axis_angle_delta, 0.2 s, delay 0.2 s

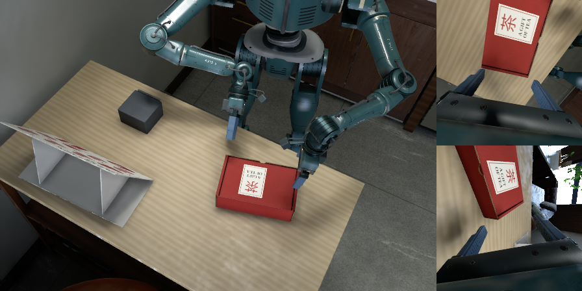R 458 -93 142, 79 2 -61, 61 3 79, 100. L 554 137 177, 1 -16 -99, -100 -4 -1, 100. Base. Camera 1303 65 1314, -56 -13 -82, -25 97 1

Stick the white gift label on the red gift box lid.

done
